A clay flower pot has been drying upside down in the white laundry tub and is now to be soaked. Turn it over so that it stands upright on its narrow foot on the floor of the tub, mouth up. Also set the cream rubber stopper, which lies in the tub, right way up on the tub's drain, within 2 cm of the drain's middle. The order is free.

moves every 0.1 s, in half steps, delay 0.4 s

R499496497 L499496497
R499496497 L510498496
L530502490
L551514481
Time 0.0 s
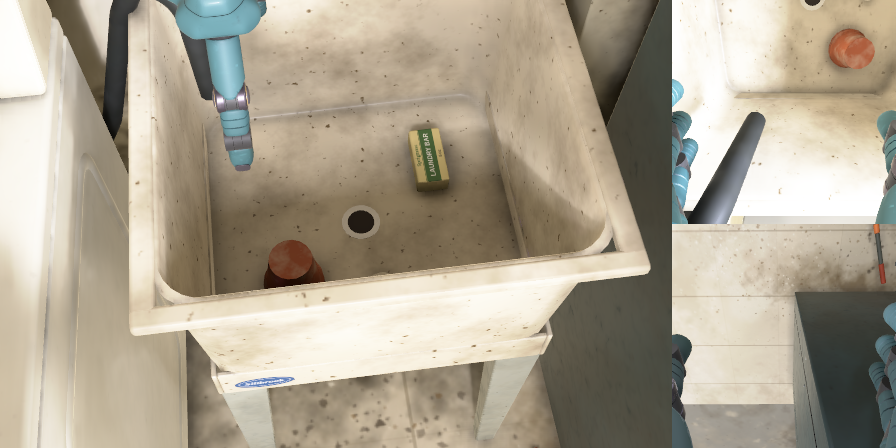C561 R588731228500600500488500599201t500381732i537616735m500616735r463616735e547550183 L465718426500600500512500401202t500620732i537383734m500383734r463383734e454546353

L566530470
L569546461500498504500
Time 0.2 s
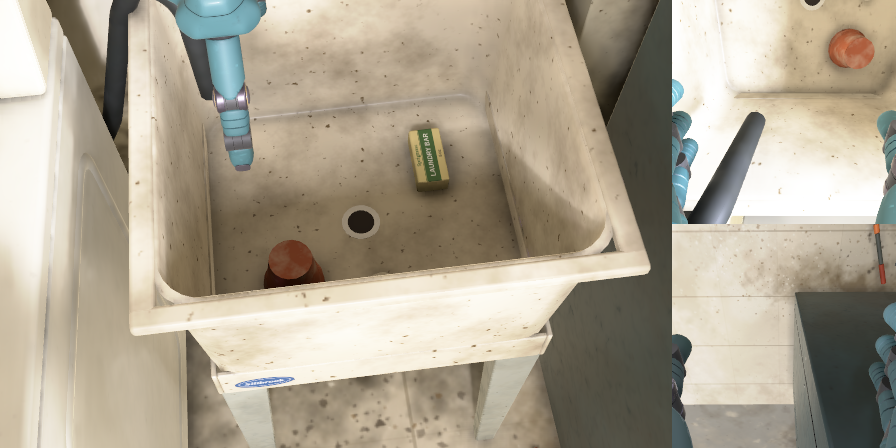C561 R588731228500600500488500599201t500381732i537616735m500616735r463616735e547550183 L465718426500600500512500401202t500620732i537383734m500383734r463383734e454546353

L564560453500492511500
L555570449499488519500
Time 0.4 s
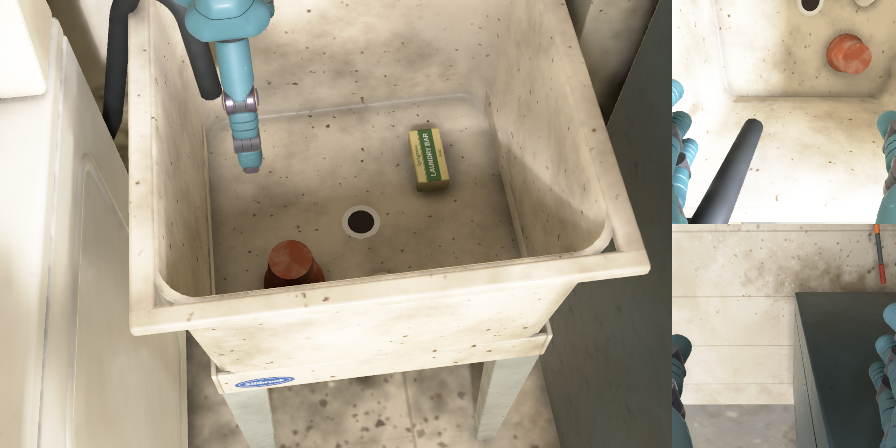C561 R588731228500600500488500599201t500381732i537616735m500616735r463616735e547550183 L469719425500600500512500401202t500620732i537383734m500383734r463383734e455546353

L547576448497486523500
L540580449497486525500
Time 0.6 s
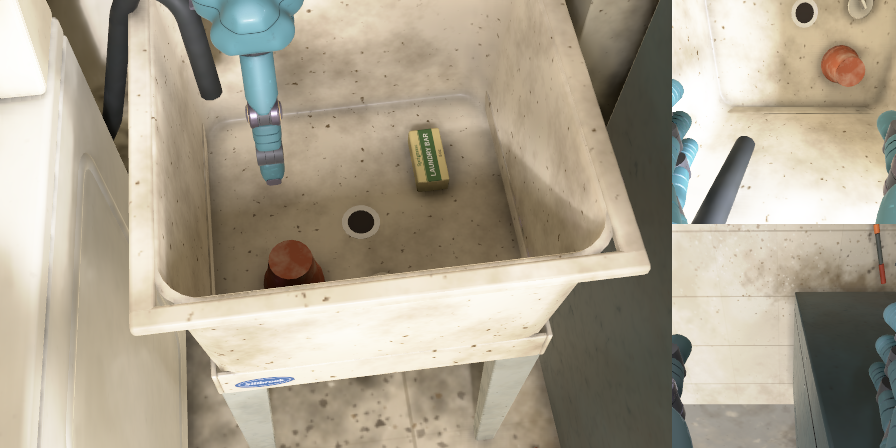C561 R588731228500600500488500599201t500381732i537616735m500616735r463616735e547550183 L476723422500600499512499401202t500620732i537383734m500383734r463383734e459548352

L531584450495486524500
L523584449494486526500
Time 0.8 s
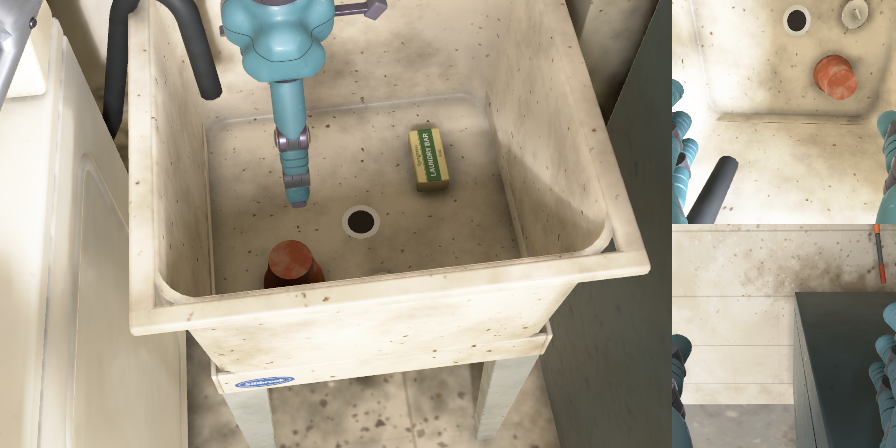C561 R588731228500600500488500599201t500381732i537616735m500616735r463616735e547550184 L482730417495600499516499401202t500620732i537383734m500383734r463383734e467552352

L513582447494484526500
R498496499 L505570450495486524500
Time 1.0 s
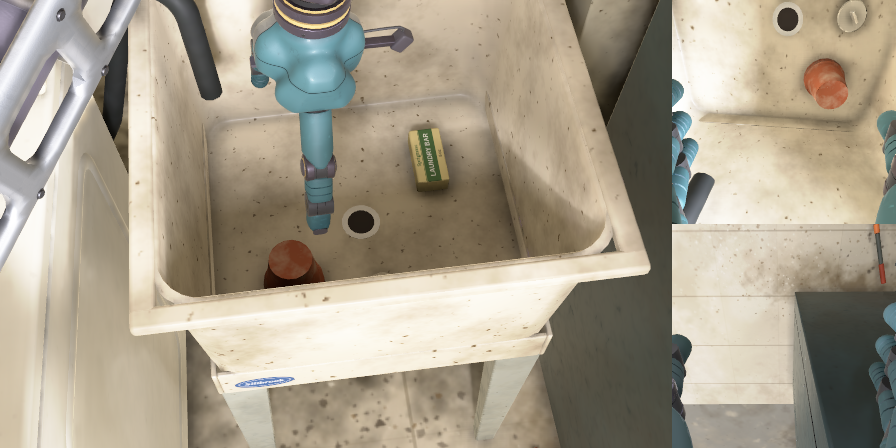C561 R588731228500600500488500599201t500381732i537616735m500616735r463616735e547550184 L486738412487599496522499402202t500620732i537383734m500383734r463383734e479560350

L494554455496488522500
L491534464496490516500
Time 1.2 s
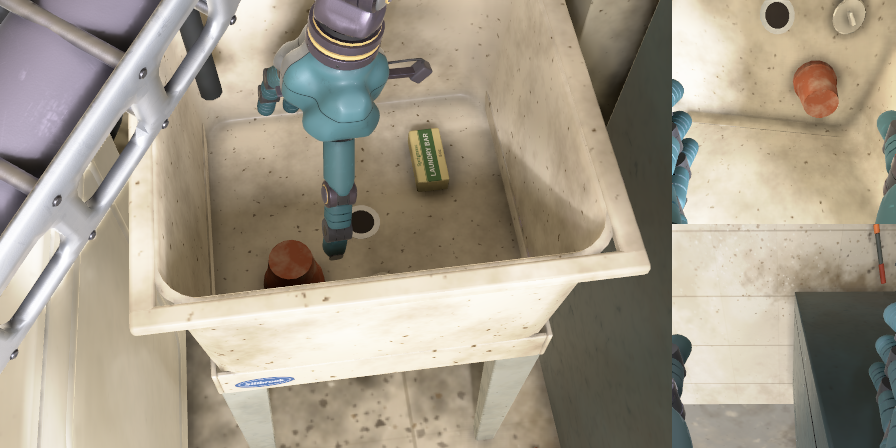C561 R588731228500600500488500599201t500381732i537616735m500616735r463616735e546550184 L489747407479597492528499404202t500620732i537383734m500383734r463383734e489570348

L488518471498492510500
L488506482498496506500
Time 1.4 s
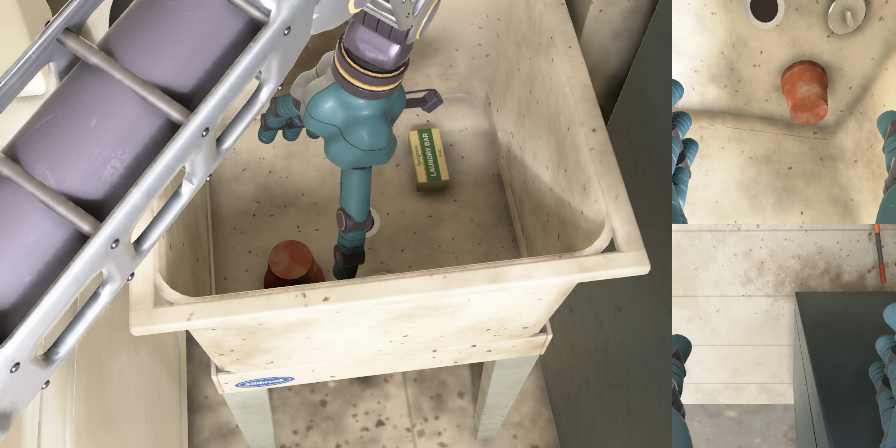C561 R588731228500600500488500599201t500381732i537616735m500616735r463616735e546550184 L490756401470595488534499406202t500620732i537383734m500383734r463383734e497581345

hold
R499498497
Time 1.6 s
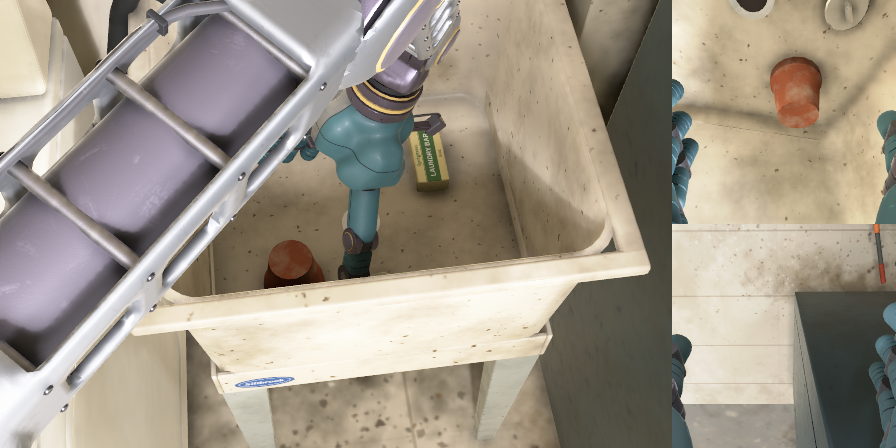C561 R588731228500600500488500599201t500381732i537616735m500616735r463616735e546549184 L490761397463592485538500408202t500620732i537383734m500383734r463383734e501591343

hold
hold
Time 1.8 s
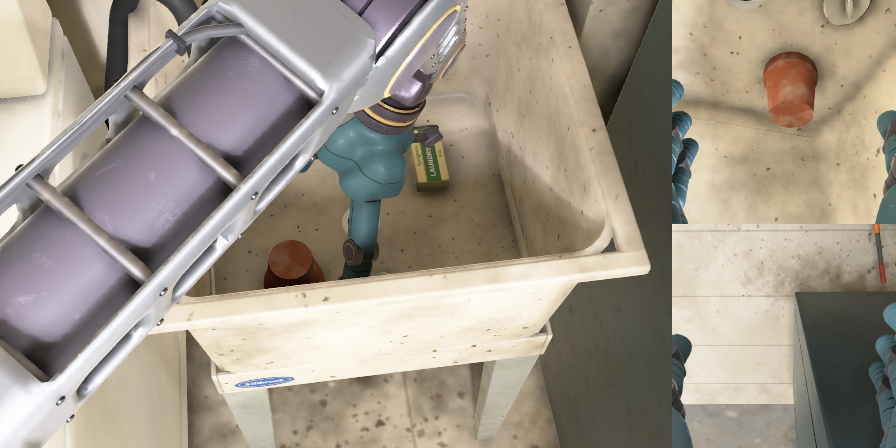C561 R588731228500600500488500599201t500381732i537616735m500616735r463616735e546549184 L488763394461590483541500409202t500620732i537383735m500383735r463383735e503595342

hold
hold
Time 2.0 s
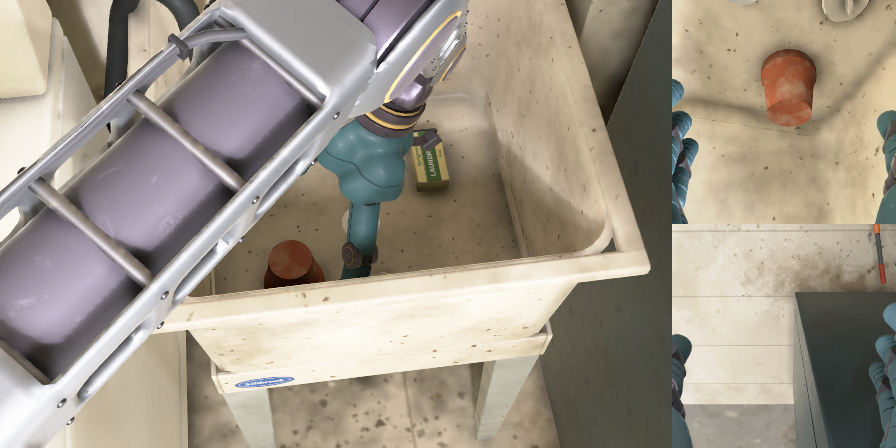C561 R588731228500600500488500599201t500381732i537616735m500616735r463616735e546550184 L488763394460590482541500409202t500620732i537383735m500383735r463383735e503596342

L499492497
L497492497
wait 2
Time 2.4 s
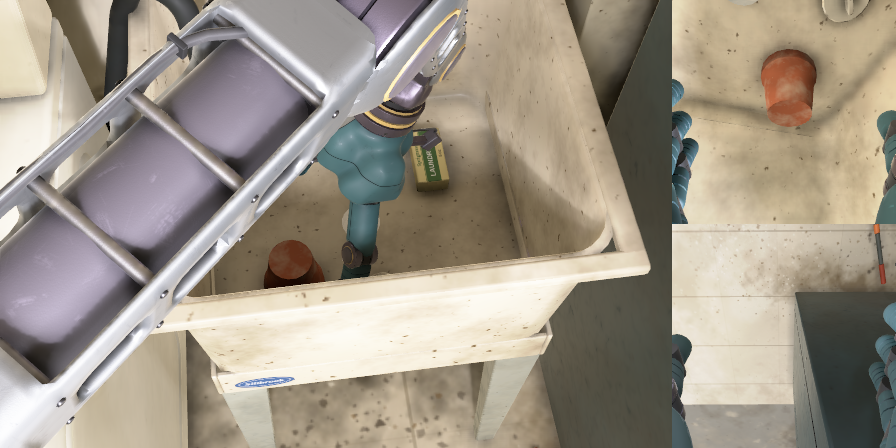C561 R588731228500600500488500599201t500381732i537616735m500616735r463616735e547550184 L488763394461590482541500409202t500620732i537383735m500383735r463383735e503596342

hold
Li500498499r500498499
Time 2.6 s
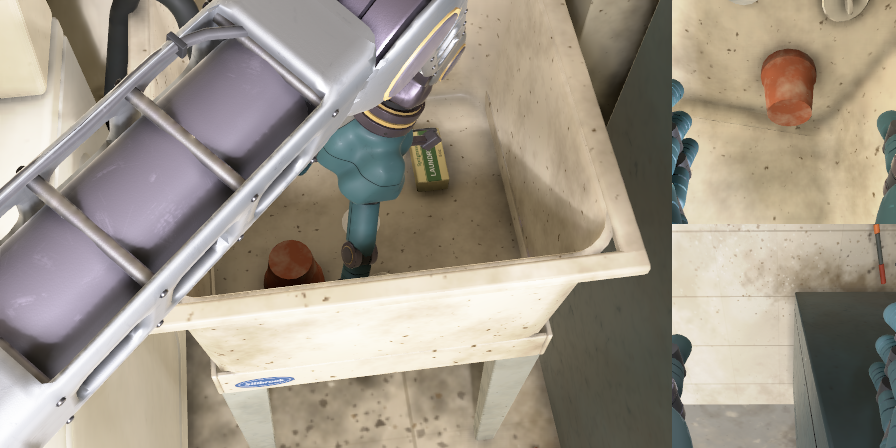C561 R588731228500600500488500599201t500381732i537616735m500616735r463616735e547550184 L488763394461590482541500409202t500620732i537383735m500383735r463383735e503596342

Li500486494r500486494
Li500472487r500472487
Li500467482r500467482
Li500473483r500473483
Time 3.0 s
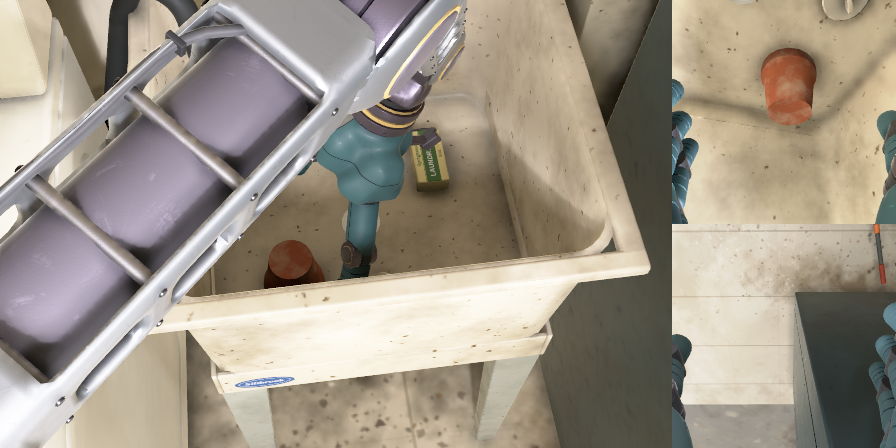C561 R588731228500600500488500599201t500381732i537616735m500616735r463616735e547550184 L488763394461590482541500409202t500620732i537383735m500383735r463383735e503596342

Li500480485r500480485
Li500487490r500487490
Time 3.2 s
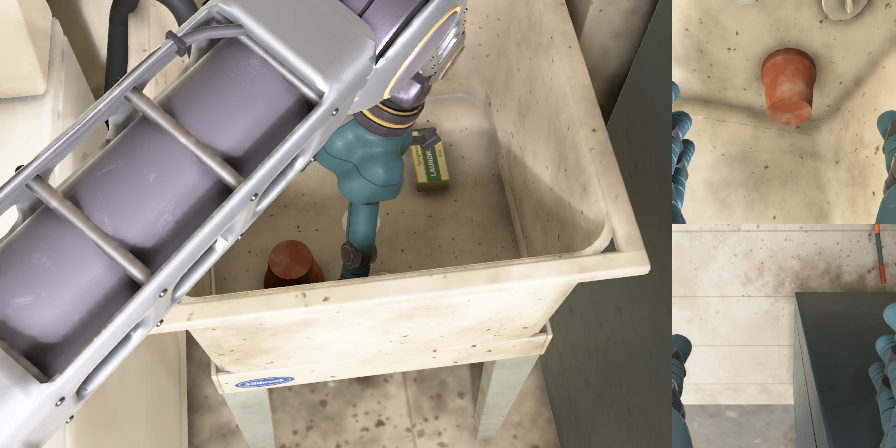C561 R588731228500600500488500599201t500381732i537616735m500616735r463616735e547550184 L488763394461590482541500409202t500620732i537375731m500383735r463375731e503596342

hold
hold
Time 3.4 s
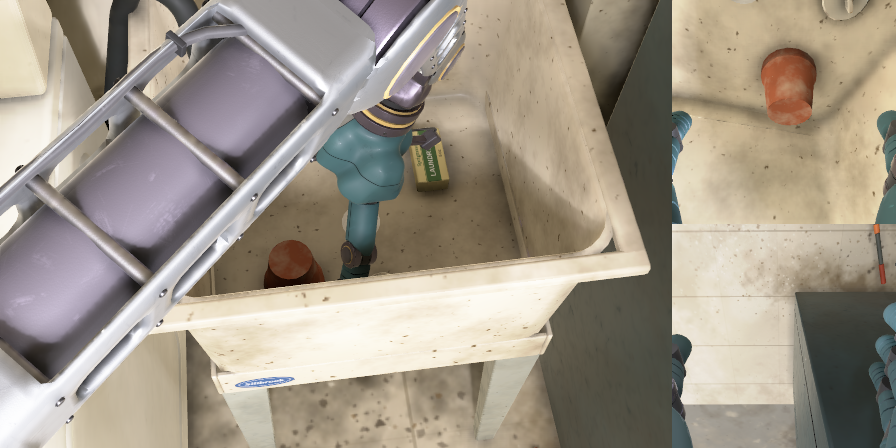C561 R588731228500600500488500599201t500381732i537616735m500616735r463616735e547550184 L488763394461590482541500409202t500620732i537353720m500383735r463353720e503596342

L499500497t500495500m500505500
L497508497t500489500m500511500
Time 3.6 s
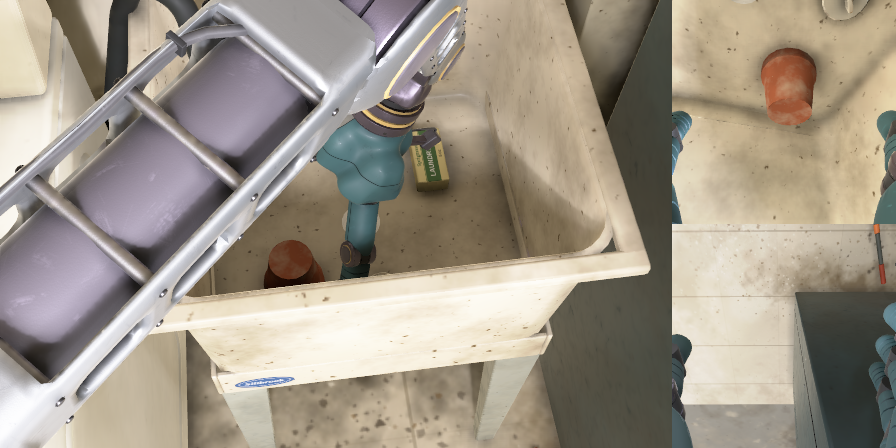C561 R588731228500600500488500599201t500381732i537616735m500616735r463616735e547550184 L488763394461590482541500409202t500620732i537341711m500383735r463341711e503596342

L494516493499498502500t500489500m500512500
L493520491499496502500t500490500m500511500
L492522488499494504500t500493500m500511500
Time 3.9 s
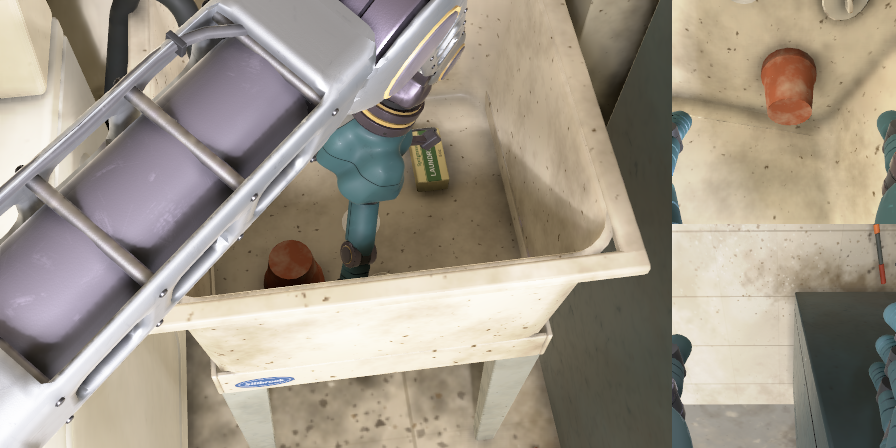C561 R588731228500600500488500599201t500381732i537616735m500616735r463616735e547550184 L488763394461590482541500409202t500620732i537336707m500383735r463336707e503596342

L492522488499494504500t500494500m500511500
L492524488499496502500t500494499m500511499
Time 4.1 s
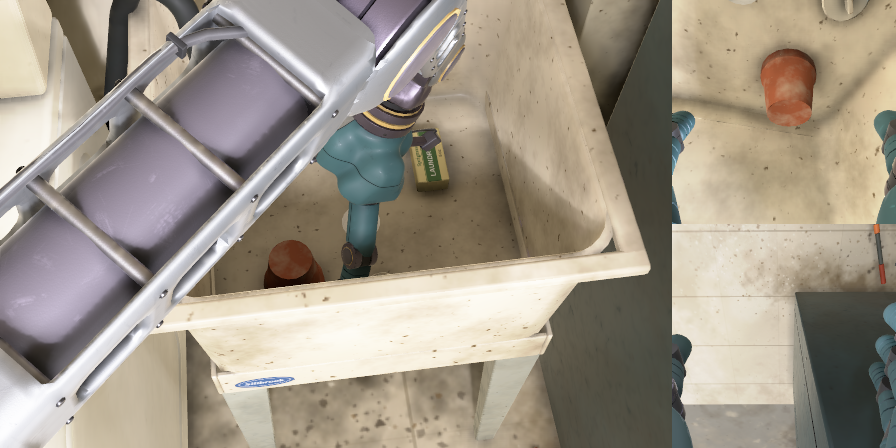C561 R588731228500600500488500599201t500381732i537616735m500616735r463616735e547550184 L488763393461590482541500409201t500616732i537336707m500387735r463336707e503596342

L491524490499496502500t500493499m500511500
L493524491t500492499m500512500
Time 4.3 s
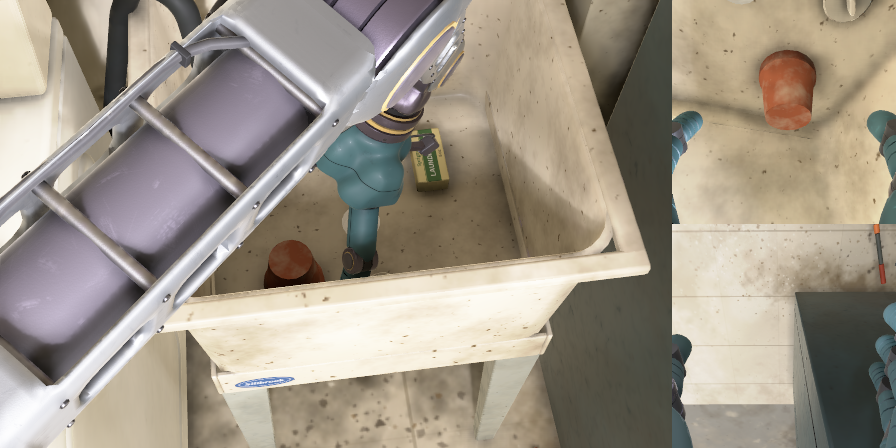C561 R588731228500600500488500599201t500381732i537616735m500616735r463616735e547550184 L487766393460590481542499409182t500607732i537336707m500397735r463336707e503600342

L492526493t500492500m500513500
L493524495t500491500m500512500
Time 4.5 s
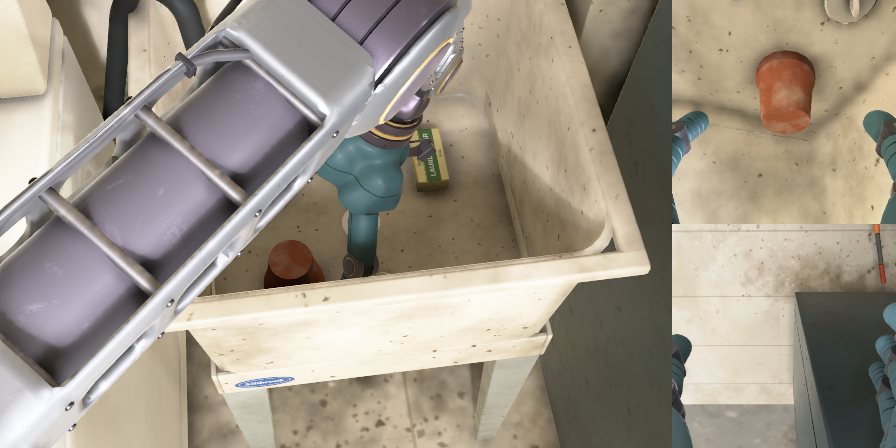C561 R588731228500600500488500599201t500381732i537616735m500616735r463616735e547550184 L486769392459589479544499410171t500603733i537336707m500404735r463336707e503603342

L491526494t500491500m500512500
L493524495t500491500m500512500
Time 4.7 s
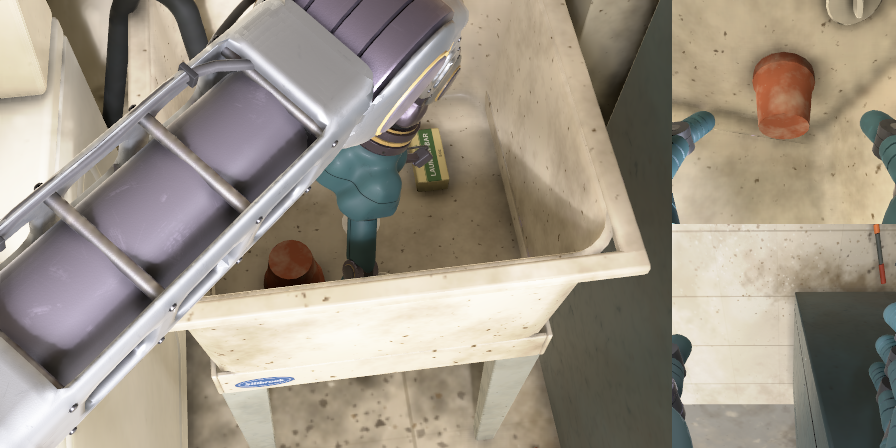C561 R588731228500600500488500599201t500381732i537616735m500616735r463616735e547550184 L485772391458588478545499411160t500599732i537336707m500411734r463336707e502607342

L493522495t500490500m500505500
L495520496t500490500m500505500
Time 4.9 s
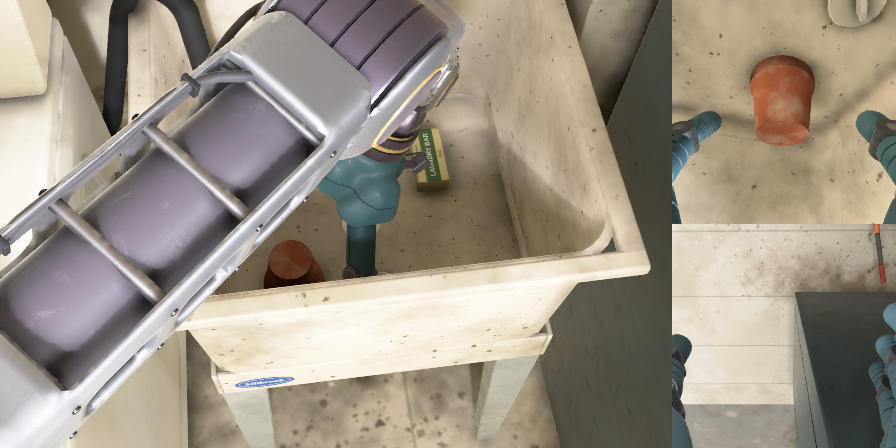C561 R588731228500600500488500599201t500381732i537616735m500616735r463616735e547550184 L485775390458588478546499411147t500595732i537336707m500419735r463336707e502610342

L496516499t500489500m500504500
L497510497t500489500
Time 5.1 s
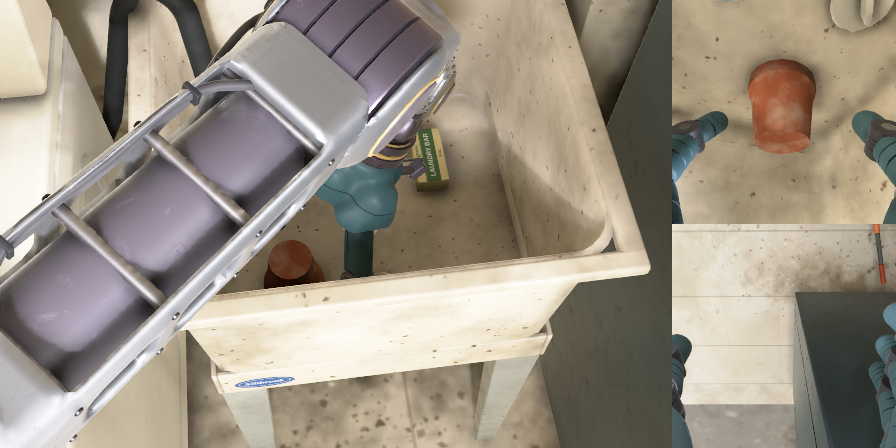C561 R588731228500600500488500599201t500381732i537616735m500616735r463616735e547550184 L484778390458588478546499411135t500590732i537336707m500426734r463336707e501612342

L495506496t500490500m500502500
Lt500499500
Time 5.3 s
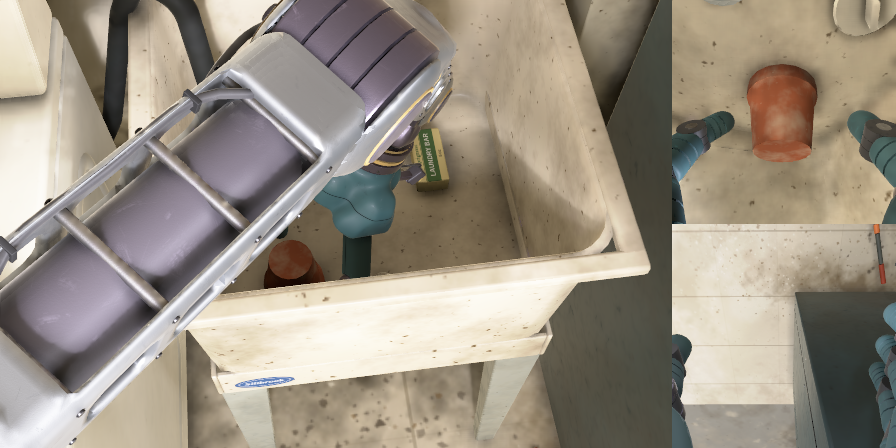C561 R588731228500600500488500599201t500381732i537616735m500616735r463616735e547550184 L484780389458588478546499411126t500586732i537336707m500432734r463336707e501615342

Lt500498500i500502501m500508500r500502501
Lt500498500i500500499m500501500r500500499
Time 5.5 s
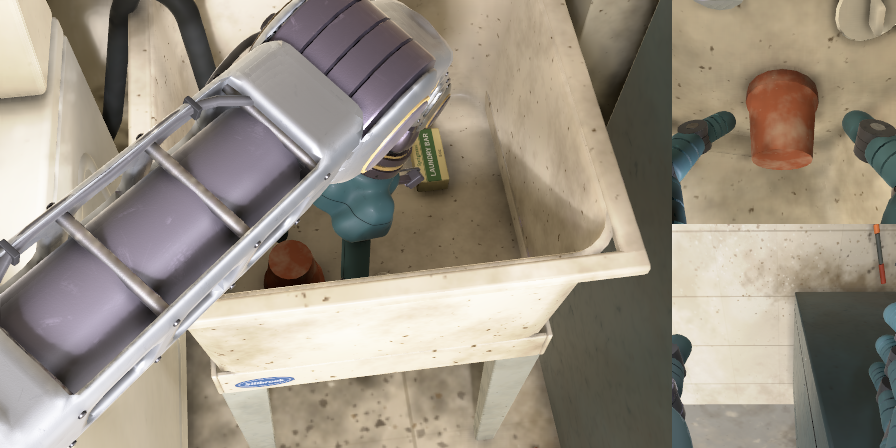C561 R588731228500600500488500599201t500381732i537616735m500616735r463616735e547550184 L483782389458588478546499411118t500580732i537336707m500433734r463336707e500617342

Lt500495500i500499499m500499500r500499499
Lt500495500m500499500
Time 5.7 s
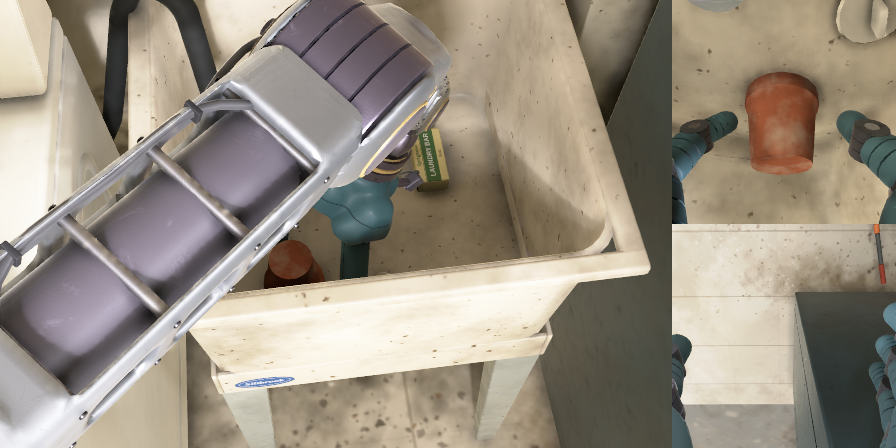C561 R588731228500600500488500599201t500381732i537616735m500616735r463616735e547550184 L483784389458588478546499411108t500572732i537336707m500436734r463336707e500618342

L498498499t500495500m500505500
L496500499t500495500m500505500
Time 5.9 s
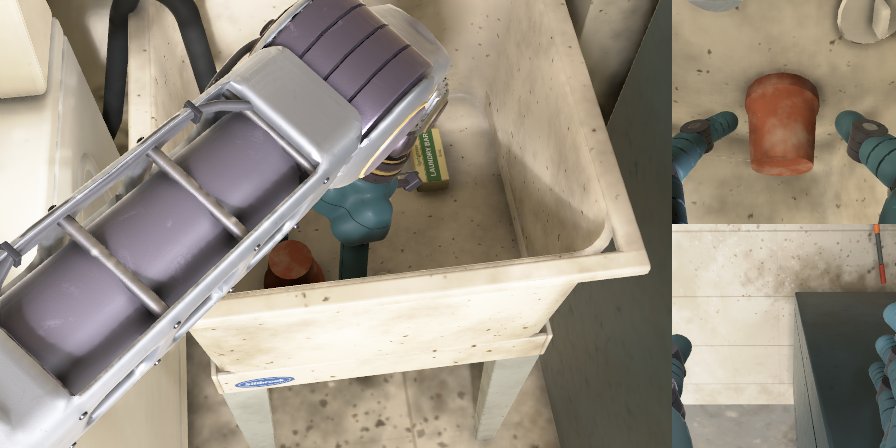C561 R588731228500600500488500599201t500381732i537616735m500616735r463616735e547550184 L483784389458588478546499411106t500572732i537337707m500437735r463337707e500618342

Lt500495500m500505500
Lt500495500m500505500
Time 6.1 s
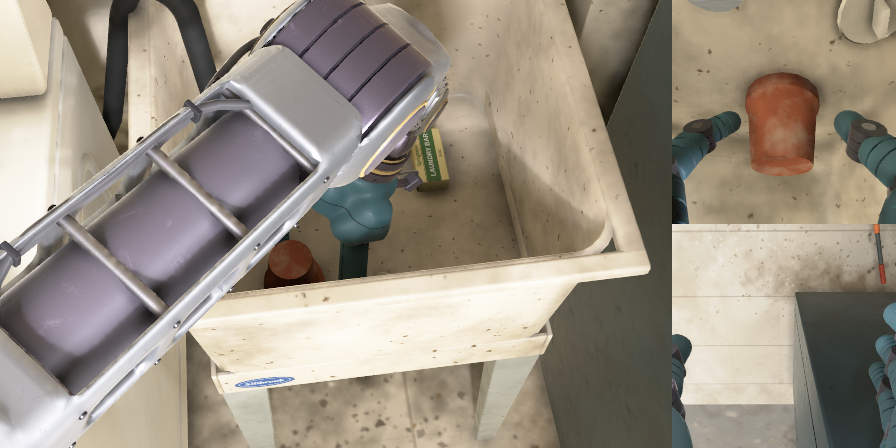C561 R588731228500600500488500599201t500381732i537616735m500616735r463616735e547550184 L483784389458588478546499411103t500570732i537336707m500438735r463336707e500618342

Lt500495500m500505500
Lt500495500m500505500
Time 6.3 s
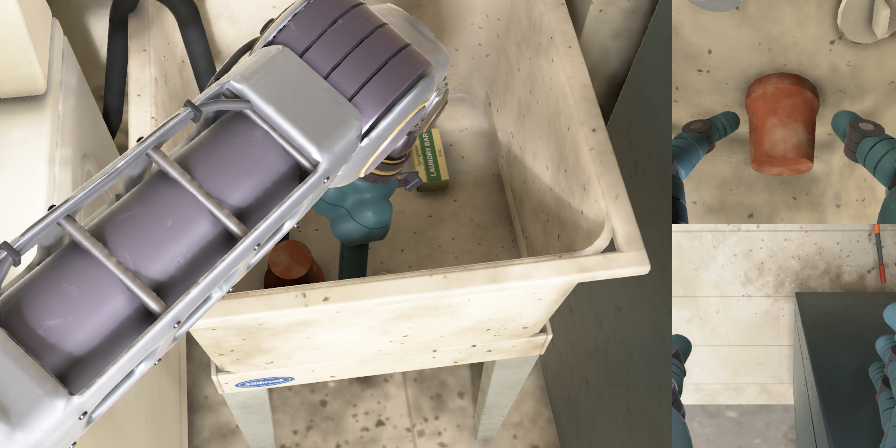C561 R588731228500600500488500599201t500381732i537616735m500616735r463616735e547550184 L483784389458588478546500411100t500567732i537335706m500439735r463335706e500618342

Lt500495500m500505500
Lt500495500m500505500
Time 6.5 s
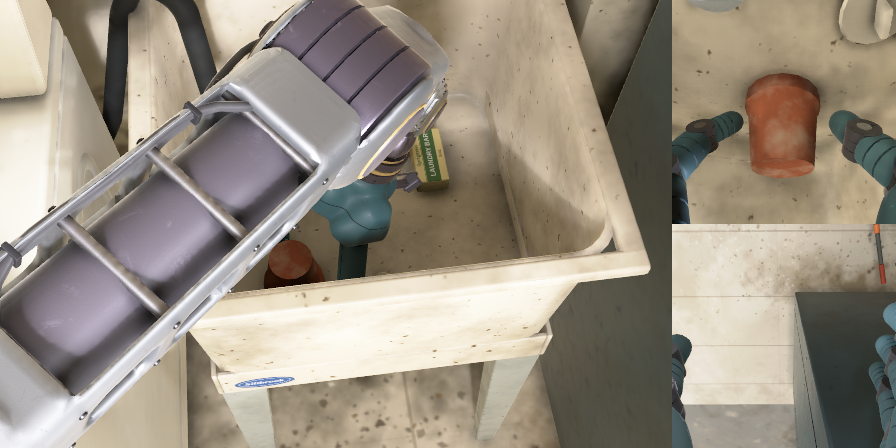C561 R588731228500600500488500599201t500381732i537616735m500616735r463616735e547550184 L483785389458588478546499411094t500565732i537336706m500442735r463336706e500619342

Lt500495500m500505500
Lt500495500m500505500
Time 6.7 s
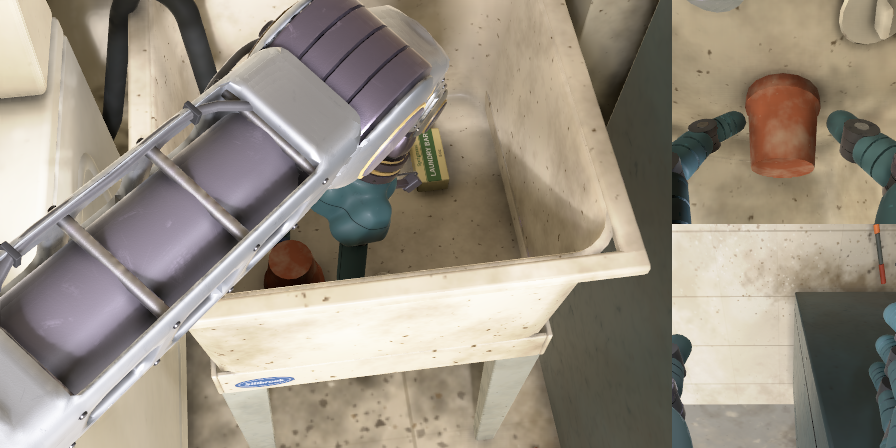C561 R588731228500600500488500599201t500381732i537616735m500616735r463616735e547550184 L483785389458588478546499411088t500562732i537336706m500445735r463336706e500619342

Lt500495500m500501500
Lt500495500m500499500
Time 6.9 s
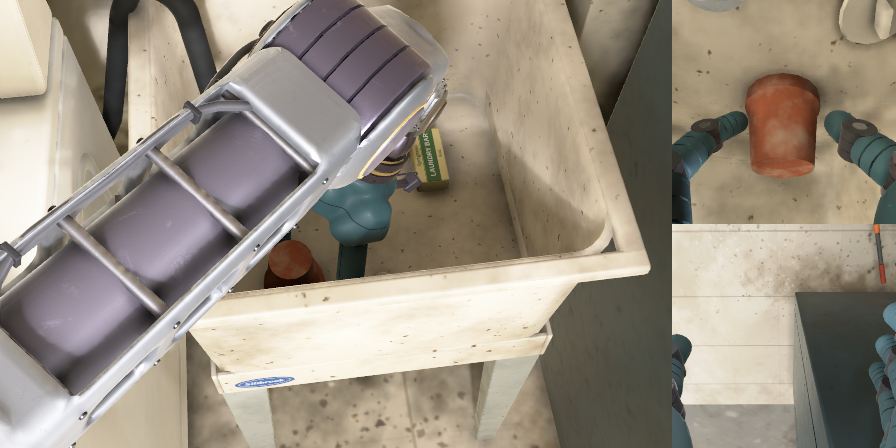C561 R588731228500600500488500599201t500381732i537616735m500616735r463616735e547550184 L483785389458588478546499411084t500560732i537336706m500447735r463336706e500619342

Lt500494500
Lt500494500
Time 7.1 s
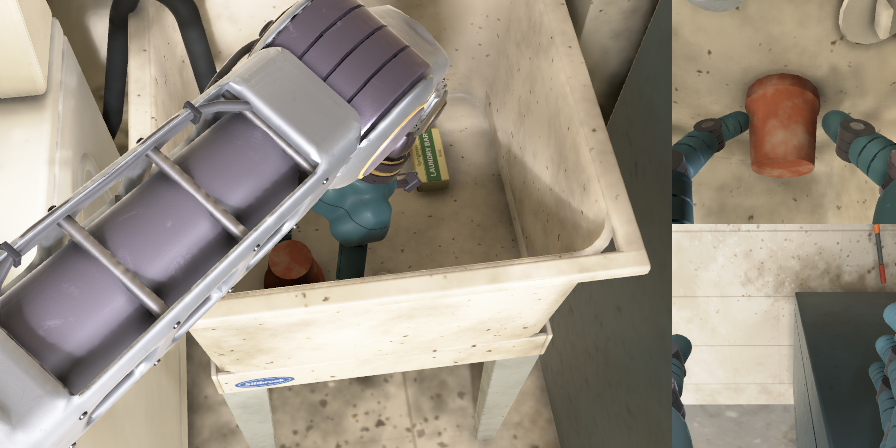C561 R588731228500600500488500599201t500381732i537616735m500616735r463616735e547550184 L483785389458588478546499411078t500557732i537336706m500451735r463336706e500619342

Lt500499500m500502500
L498494499t500497499i500504504m500508499r500504504
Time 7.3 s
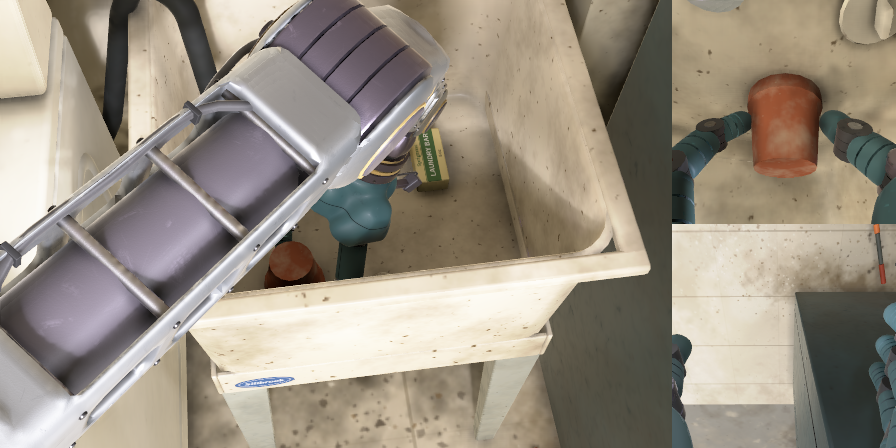C561 R588731228500600500488500599201t500381732i537616735m500616735r463616735e547550184 L483785389458588478546499411073t500554732i537336706m500453735r463336706e500619342

L498484499503498499500t500494498i500510508m500514497r500510508
L498474499504498495500t500491497i500510508m500516496r500510508
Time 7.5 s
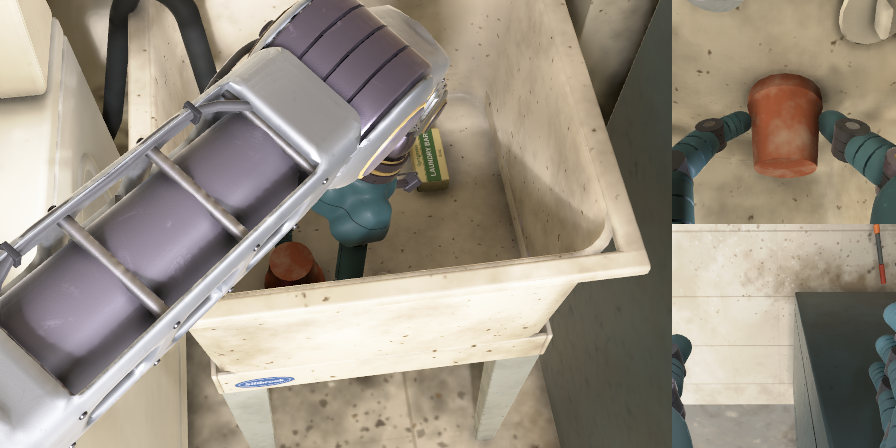C561 R588731228500600500488500599201t500381732i537616735m500616735r463616735e547550184 L483785389458588478546499411071t500551732i537336706m500452735r463336706e500619342

L502468501508500486500i500510508m500514497r500510508
L504470501511500478500t500489498i500510507m500515497r500510507
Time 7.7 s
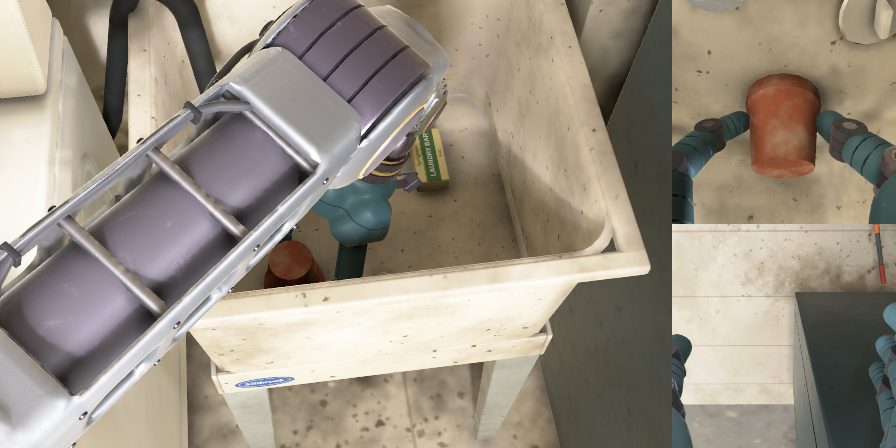C561 R588731228500600500488500599201t500381732i537616735m500616735r463616735e547550184 L483785389458588478546499411070t500549732i537336706m500451735r463336706e500619342

L510472506514498471500i500510507r500510507
L519472512515498469500i500511507r500511507
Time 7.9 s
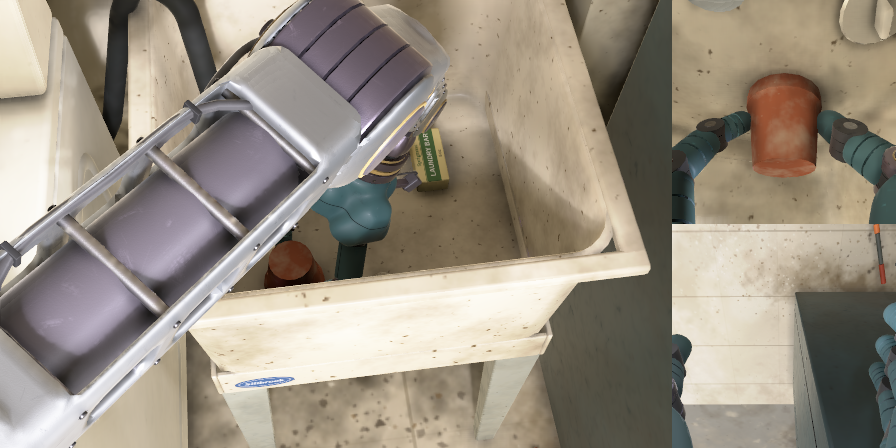C561 R588731228500600500488500599201t500381732i537616735m500616735r463616735e547550184 L483784389459588478546500411067t500549732i537340710m500454735r463340710e500617342

L529472520517498468500i500511507r500511507
L535474525517498468500i500511506r500511506
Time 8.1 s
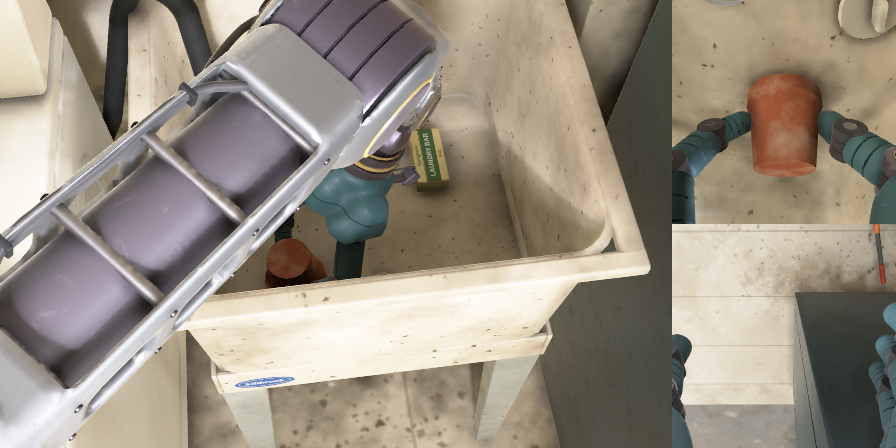C561 R588731228500600500488500599201t500381732i537616735m500616735r463616735e547550184 L483782389462591481546500411066t500549731i537346715m500454734r463346715e500611343

L540478529515498467500t500490498i500511506r500511506
L544480530515498467500i500509505r500509505
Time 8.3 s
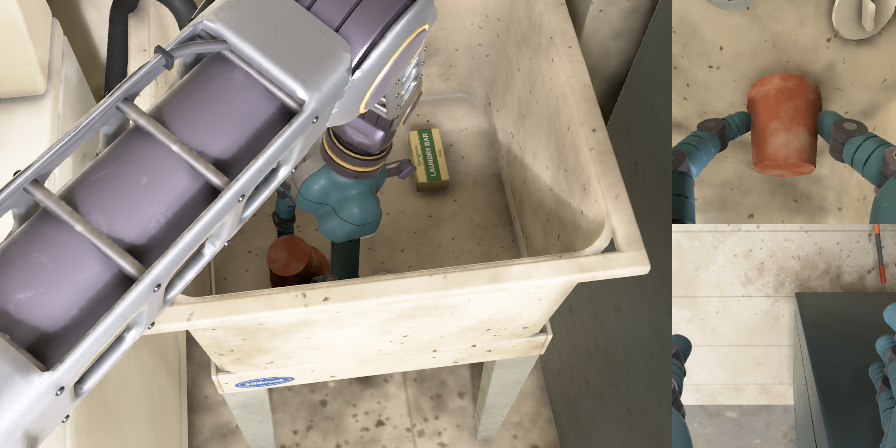C561 R588731228500600500488500599201t500381732i537616735m500616735r463616735e547550184 L484780390472595485546500411066t500549731i537353720m500454734r463353720e498601346

L546484531516496465500i500509504r500509504
L548486532516496465500
